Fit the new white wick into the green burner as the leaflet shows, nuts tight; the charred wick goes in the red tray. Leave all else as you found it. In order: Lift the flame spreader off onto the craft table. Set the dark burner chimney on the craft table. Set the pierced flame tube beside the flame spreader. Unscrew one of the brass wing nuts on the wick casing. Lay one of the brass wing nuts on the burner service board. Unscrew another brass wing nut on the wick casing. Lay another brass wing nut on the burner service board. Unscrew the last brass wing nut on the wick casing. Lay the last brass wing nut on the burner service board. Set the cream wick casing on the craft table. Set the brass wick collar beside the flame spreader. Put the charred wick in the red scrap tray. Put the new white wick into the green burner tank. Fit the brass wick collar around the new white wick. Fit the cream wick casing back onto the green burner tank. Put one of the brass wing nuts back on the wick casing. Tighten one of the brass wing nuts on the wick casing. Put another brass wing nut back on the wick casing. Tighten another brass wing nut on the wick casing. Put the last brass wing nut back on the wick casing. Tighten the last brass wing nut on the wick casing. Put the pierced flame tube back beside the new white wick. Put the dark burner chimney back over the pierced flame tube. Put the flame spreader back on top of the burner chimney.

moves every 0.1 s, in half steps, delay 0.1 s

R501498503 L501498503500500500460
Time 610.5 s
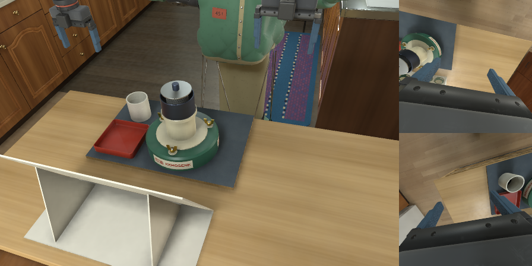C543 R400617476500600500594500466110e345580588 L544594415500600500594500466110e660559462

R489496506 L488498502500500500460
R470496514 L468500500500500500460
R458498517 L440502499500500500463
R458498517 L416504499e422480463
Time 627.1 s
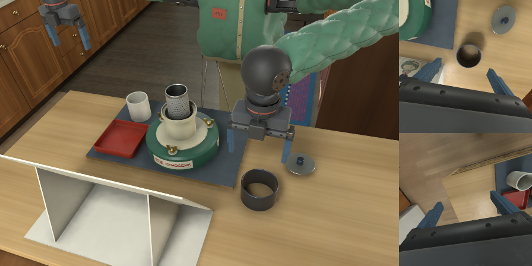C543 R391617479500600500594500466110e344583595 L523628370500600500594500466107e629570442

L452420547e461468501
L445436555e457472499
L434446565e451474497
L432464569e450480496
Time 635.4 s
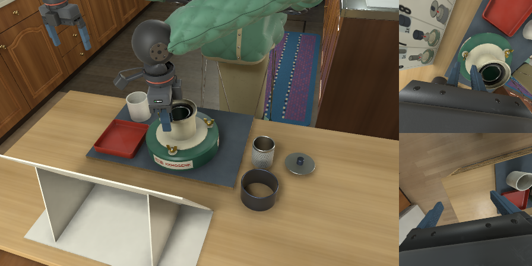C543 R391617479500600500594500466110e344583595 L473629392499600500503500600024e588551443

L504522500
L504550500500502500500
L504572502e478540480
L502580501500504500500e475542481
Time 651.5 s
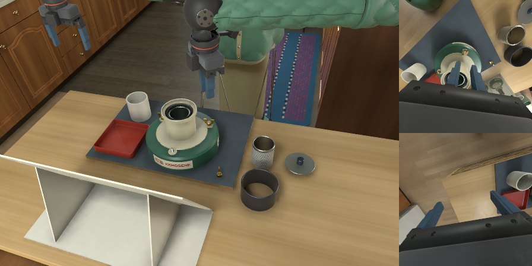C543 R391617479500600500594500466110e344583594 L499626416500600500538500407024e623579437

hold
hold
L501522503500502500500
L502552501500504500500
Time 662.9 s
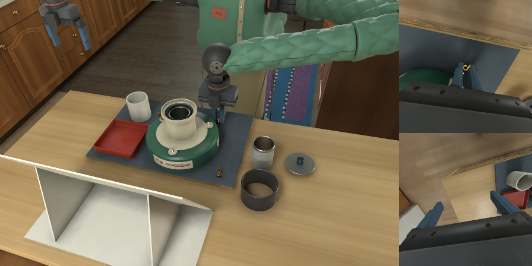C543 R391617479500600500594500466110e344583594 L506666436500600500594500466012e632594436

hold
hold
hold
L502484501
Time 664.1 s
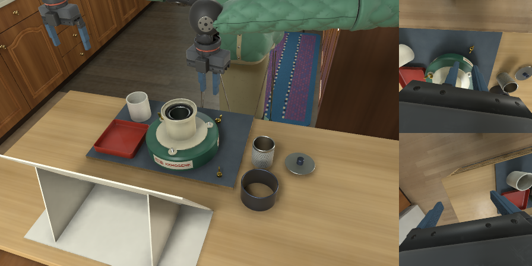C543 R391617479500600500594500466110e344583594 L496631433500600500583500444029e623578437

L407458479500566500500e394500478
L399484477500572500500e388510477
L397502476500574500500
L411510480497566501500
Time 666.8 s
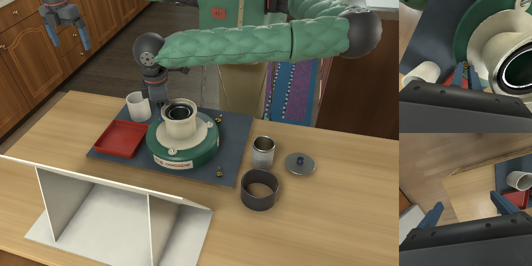C543 R391617479500600500594500466110e344583594 L464651426500600500518500402012e591592429

L502496501499454502500
L502496501500412500500e488492502
L502496501500394500500
L502496501500390500500
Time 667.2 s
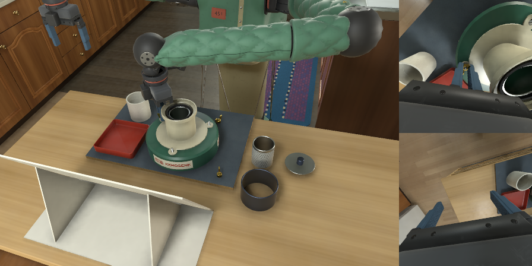C543 R391617479500600500594500466110e344583594 L464651426500600500550500414012e591590429

L502496501500392500500e490486502
L502496501500390500500
L502496501500388500500
L502496501500390500500e488484504
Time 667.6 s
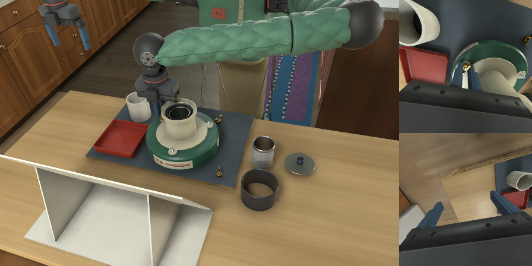C543 R391617479500600500594500466110e344583594 L464651426500600500598500479012e591586430

L502496501500394500500
L502496501500404500517
L502496501500442500500
L502496501500480500500
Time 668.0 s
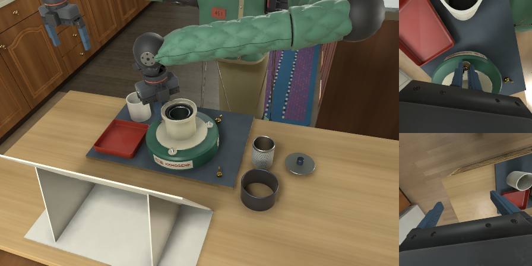C543 R391617479500600500594500466110e344583594 L464651426500600500583500556012e590581431

hold
hold
hold
hold
L492488508e478496502
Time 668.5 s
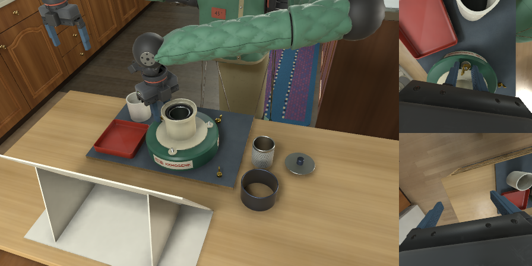C543 R391617479500600500594500466110e344583594 L464651426500600500578500563029e590581432

L479482513
L476484512
L479492504
L479496493
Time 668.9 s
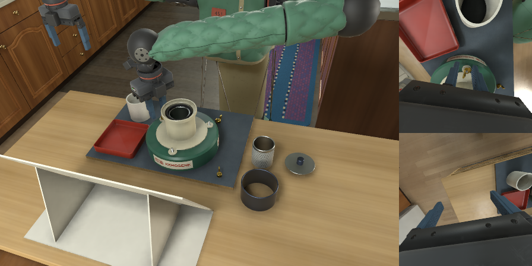C543 R391617479500600500594500466110e344583594 L460649428500600500578500563030e586579432

L478498484
L485496479
L497496475
L517496470
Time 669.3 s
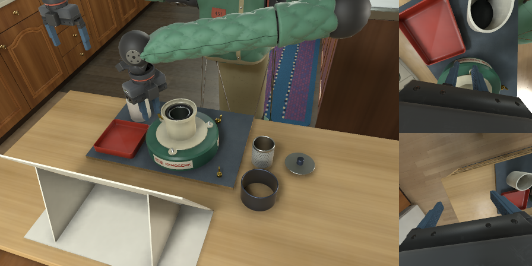C543 R391617479500600500594500466110e344583594 L456649425500600500578499563029e582580432

L533498464
L533498473
L530498491
L527496509
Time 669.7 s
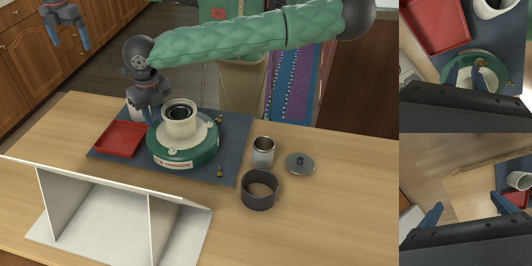C543 R391617479500600500594500466110e344583594 L461649418500600500578500563029e588581432

L526496520
L520496524e506498500
L508496527
L490496535
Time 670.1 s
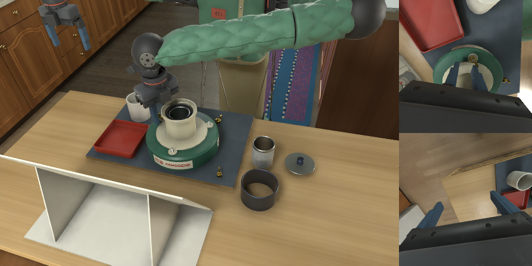C543 R391617479500600500594500466110e344583594 L465649421500600500578500563029e591580432

L475496539500500500500
L470496531
L476496512
L479498493
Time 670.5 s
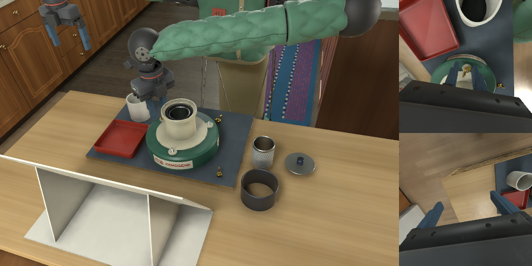C543 R391617479500600500594500466110e344583594 L460649428500600500578500563029e586579432

L479498483
L485496479
L497496477
L516496468
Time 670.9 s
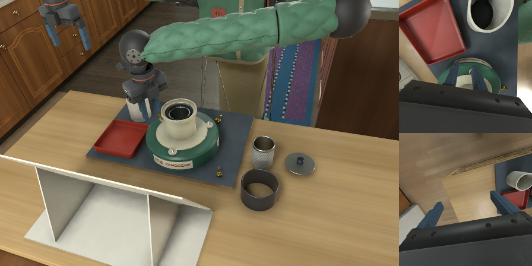C543 R391617479500600500594500466110e344583594 L456648424500600500578500563029e582580432

L531498463
L536498472
L531498489e513504499
L527496509
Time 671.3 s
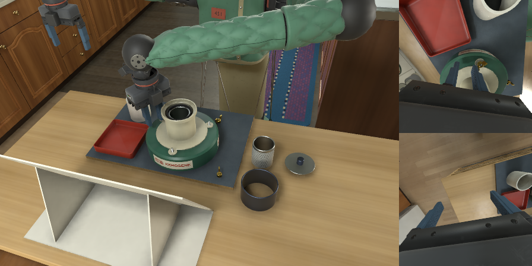C543 R391617479500600500594500466110e344583594 L461649418500600500578500563029e588581432

L528496520
L520496526
L508496527
L491496533
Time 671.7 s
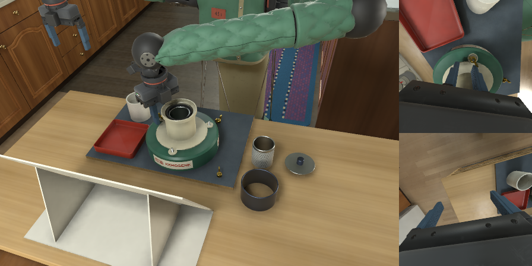C543 R391617479500600500594500466110e344583594 L465649422500600500578501563029e591580432

L475496539
L470496531
L475496513
L479496493
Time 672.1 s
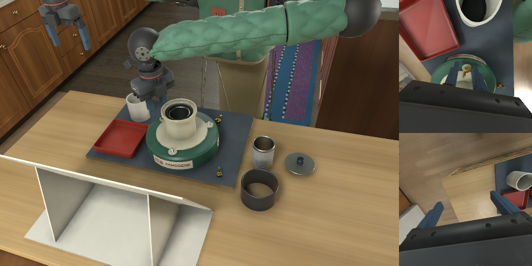C543 R391617479500600500594500466110e344583594 L460648428500600500578500563029e586579432

L479496483
L484496476
L497498475
L515498469e501506498
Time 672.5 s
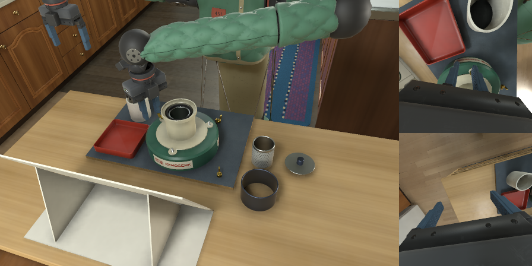C543 R391617479500600500594500466110e344583594 L456648424500600500578500563029e582580432

L530498465
L533496473
L531496489
L527496507
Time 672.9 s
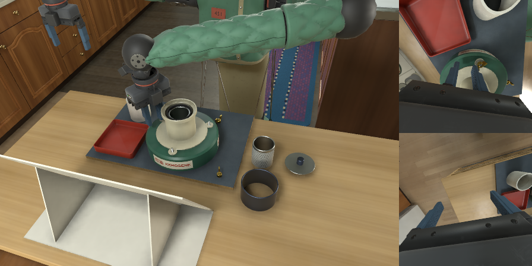C543 R391617479500600500594500466110e344583594 L460648418500600500578500563029e586580432

L528496520
L522496524
L509496525
L494496526
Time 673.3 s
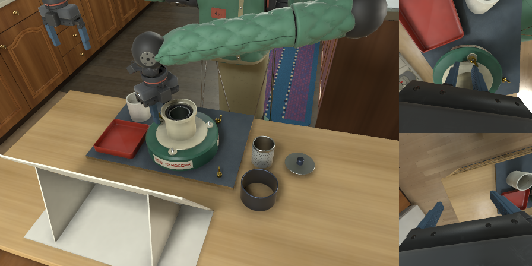C543 R391617479500600500594500466110e344583594 L465648422500600500578500563029e591580432

L485500526
L494506519
L508512508
L512508503
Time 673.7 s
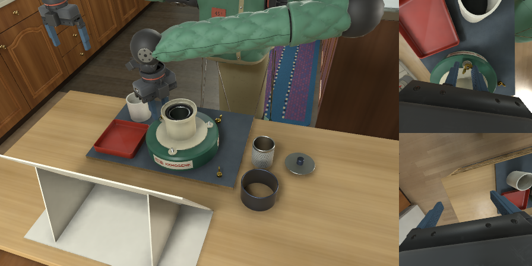C543 R391617479500600500594500466110e344583594 L464649426500600500578500563029e590580432

hold
hold
hold
L502498501
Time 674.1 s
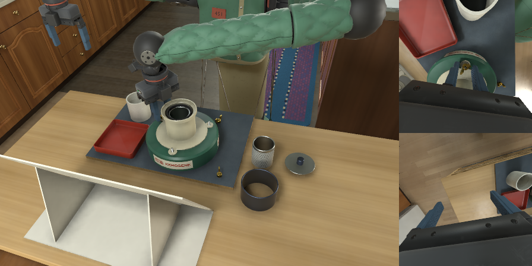C543 R391617479500600500594500466110e344583594 L464650426500600500578500563029e590580432

hold
L502496501500500500471
L502496501
hold
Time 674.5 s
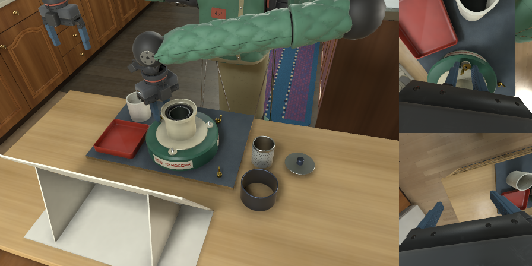C543 R391617479500600500594500466110e344583594 L464650426500600500578500563013e590580432

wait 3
L504496502
L504492502
L502490501
hold
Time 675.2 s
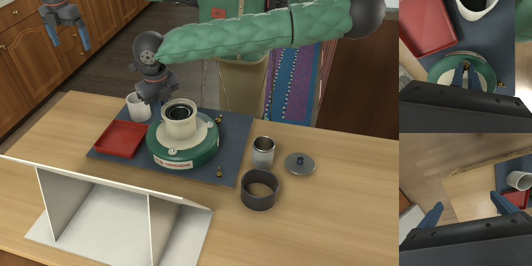C543 R391617479500600500594500466110e344583594 L464650426500600500578500563012e590580432

hold
hold
L503478503
L506462507500506500500
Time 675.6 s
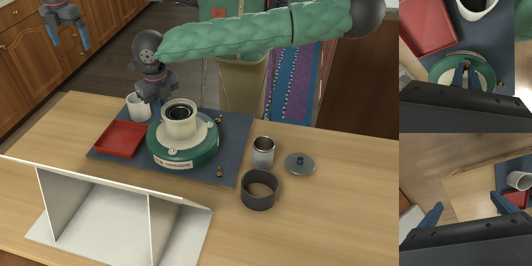C543 R391617479500600500594500466110e344583594 L464649426500600500578500563012e590580432

L512470522500524500500e499492502
L519490543500546500500e507504499
L528510564500568500500e513520495
L534524575500584500500e516534492
